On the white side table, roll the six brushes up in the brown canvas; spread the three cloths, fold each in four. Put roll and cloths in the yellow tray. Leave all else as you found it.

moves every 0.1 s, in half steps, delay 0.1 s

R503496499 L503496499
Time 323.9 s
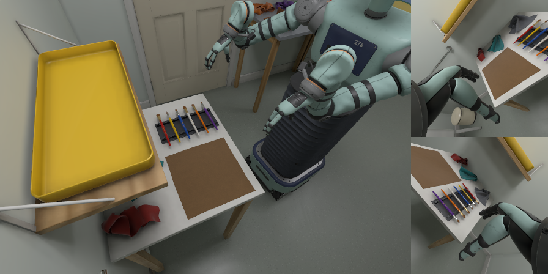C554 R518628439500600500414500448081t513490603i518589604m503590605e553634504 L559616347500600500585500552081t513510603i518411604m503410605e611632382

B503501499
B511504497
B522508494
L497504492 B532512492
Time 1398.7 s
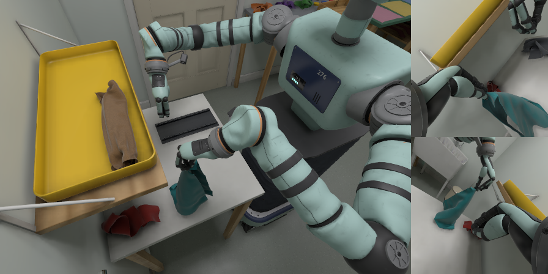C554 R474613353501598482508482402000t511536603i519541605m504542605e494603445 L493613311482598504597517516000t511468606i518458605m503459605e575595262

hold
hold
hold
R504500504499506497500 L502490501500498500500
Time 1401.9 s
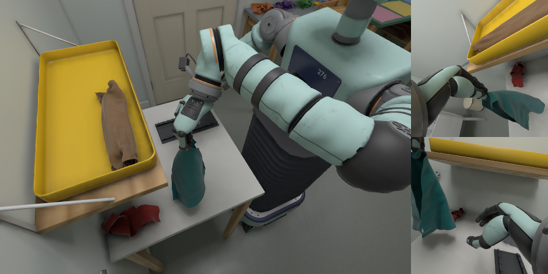C554 R492630358497575434403482483035t512515604i518563605m503563605e521642453 L493594314498600497547504588000t510468606i518459605m503459606e558553283

R517504493492524489500 L501494503503476499500e497464532
R516504495491524491500 L502494501500478500500e499464533
R516504495493522492500 L502496501500480500500
R514504494494520490500 L504496502502480501500e496480527
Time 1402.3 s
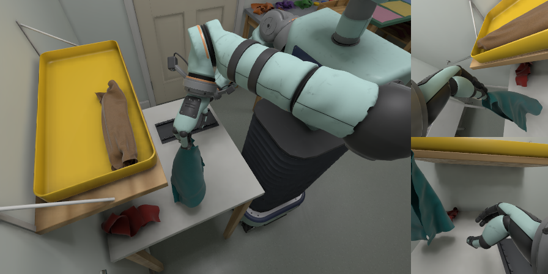C554 R495631357490570430401490504035t512515604i518563605m503563605e528650445 L493594314499600498530502595000t510468606i518459605m503459606e558544290

R513504493493518492500 L502496501502482501500
R512502495495516493500 L502496501502486501500e497484523
R512502495496514494500 L503498504501488498500
R509500496497510496500 L502496501501490498500
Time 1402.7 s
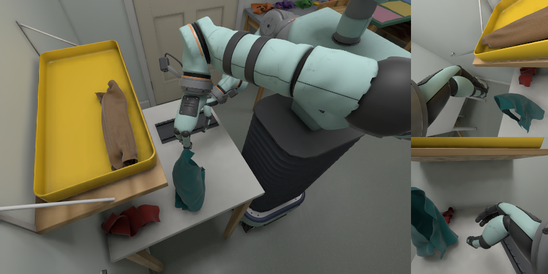C554 R497633355485568428402497518035t512515604i518563605m503563605e535654437 L492594315499600499516501599000t510463605i518461604m503458606e557540295

R506498496497508496500 L502496501500492500500e499492515
R505498498 Lt503501500i500497501m500500499
hold
hold
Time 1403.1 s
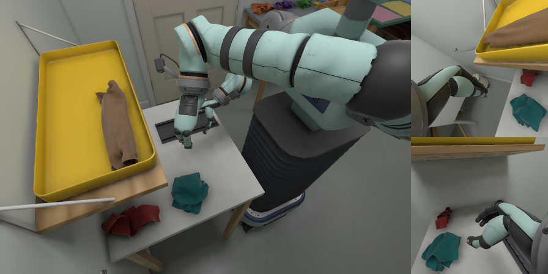C554 R498633355482567428403500524035t512515604i518563605m503563605e538656433 L492594315500600500510500599000t510463605i518460605m503458606e557538299

Lm500501500
Lt502496499i500502500
hold
Lt502497499
Li499500500
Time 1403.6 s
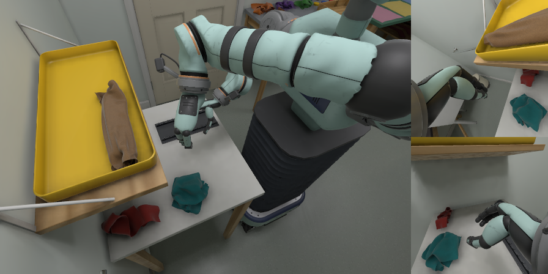C554 R498633355482567428403500524035t512515604i518563605m503563605e538656433 L492594315500600499511501599000t511465605i518459605m503458606e557538299

R503498499 Li500499500
hold
hold
hold
Lt501497499
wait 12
Lt501497499
hold
hold
hold
hold
hold
Li501498500
hold
hold
Lt501498499i501497501
hold
hold
Lt501497499i500499500
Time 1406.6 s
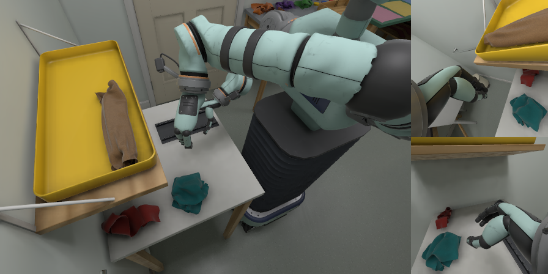C554 R498633354482567428403500524035t512515604i518563605m503563605e538656433 L492594315500600499511501599000t511466604i518460605m503458606e557538299

Lt501496499
Lm500501499
Li500499500
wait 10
Li500498500
hold
hold
hold
hold
Li501498500
hold
R500498500500498500500t500499500i500502500m501501500e489494508 L503500499t501498499i501496501m500499500
R501500498502496501500 L505504498501506503500t501507500i502489502m500491501
R500502496505492503500 L508510497501512503500t501518500i501480502m500484501e507500486
R500504496507490504500m500501500 L511516496501514503500t501522500i501477501m501482500e509498487
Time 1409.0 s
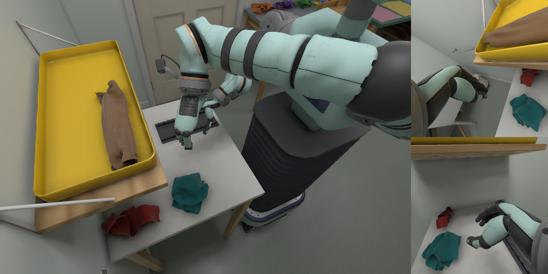C554 R498634354483567428403500522037t512515604i518564605m504564605e537655434 L493595315499600500513500599000t511466604i519458605m503456605e558538297

R500506496507488504500 L513518497501516503500t500516500i500481500m501486500e508504479
R499508493508484502500 L513522497501520503500i499489498m500491499
R497508492510484503500 L513526496500524504500t500503500i499496499m500495500
R498510490509482504500 L516530495500524504500t501501500i499499499
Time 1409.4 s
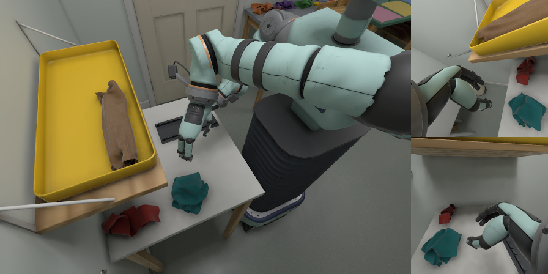C554 R498636353489571431401496513038t512514604i518565605m504565605e533653437 L495600314497600500525500597037t512486605i519435607m504438605e560539293

R498510490511480505500 L516532495502526505500t501500500
R498510490512480504500 L516534495502528505500t501499500i499501500
R499512488512478504500 L516534495500530504500
R498514490513476504500 L518536496500532504500
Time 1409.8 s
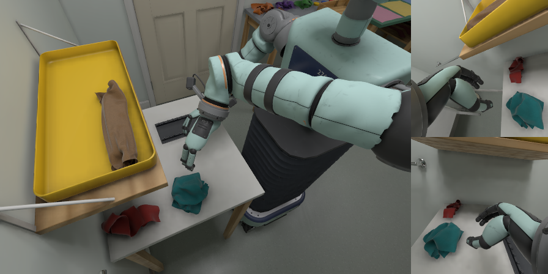C554 R497639351496577436400493498038t512514604i518565605m504565605e527650440 L497607313494600502544501590039t512487604i518435606m504436605e563544283

R496512489513476504500e464474513 L519538494502532505500
R497514487513476504500e463472511 L519540494502532505500e523552449
R497514487514476507500 L519540494502534505500e523562449
R497514487514474507500 L520542492501534507500e529556452
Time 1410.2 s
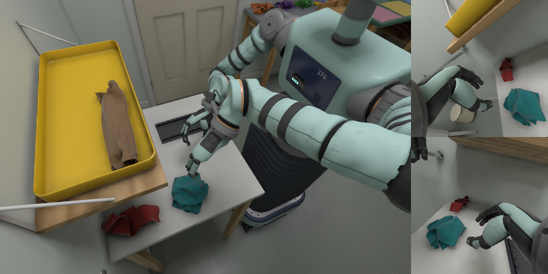C554 R496643348504583444403490479038t512514604i518565605m504565605e520645443 L501616312490599504565503576038t512486604i518435606m504435605e567553273

R497514487513474504500 L520542492501534507500
R497514487513476504500 L519542494502534505500
R497512487515476505500 L519540494502534505500
R499514488515476505500 L519540494501534507500
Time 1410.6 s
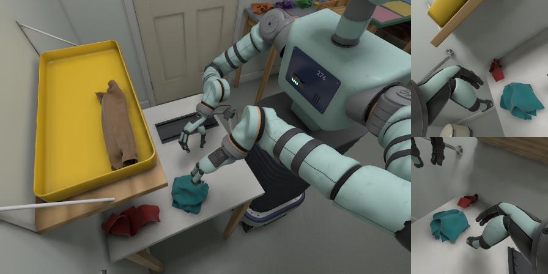C554 R496647345510589455409490459038t512514604i518565605m504565605e515640444 L504626310487599507583506556038t512486604i518435606m504435605e575564263

R499514488513476504500 L519540494501534507500
R499512488513476504500 L518538496502532505500
R499512488513476504500 L518536496500532504500
R496512489512478504500 L518534496500530504500
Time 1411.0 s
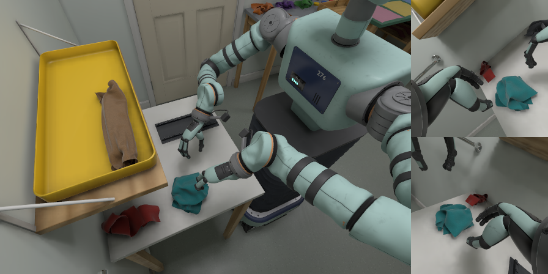C554 R495651343513594468419492442038t512514604i518565605m504565605e510636442 L508636309485598511594510533038t512486604i518435606m504435605e583573257

R498512490511480505500 L515534496502528505500
R500510491511482505500 L513532496502526505500
R499508493510482503500 L513528496502524505500
R499508493508484502500 L513524497500522504500
